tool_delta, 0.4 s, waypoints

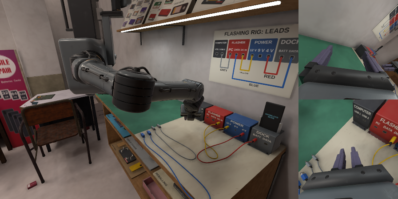R 205 390 732, 11 73 67, 99 -1 -15, 20. L 68 374 1147, 99 7 -11, -6 -47 -88, 94. Base. Camera 478, -1 36 93, 100 3 0

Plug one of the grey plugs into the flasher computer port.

R492437499523500476500 L500500500 B500500500
